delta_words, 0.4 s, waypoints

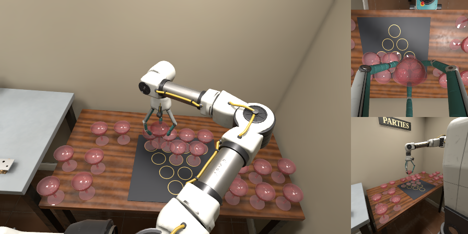R -13 751 676, 0 100 0, -86 0 52, 73, tips 0 -42 199, 38 22 199, -38 21 199. Base. Camera 1733, 5 70 71, 100 -7 0

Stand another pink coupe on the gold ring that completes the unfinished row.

R left 1 down 54 close 15t500503500i495497499m505498499 B500500500
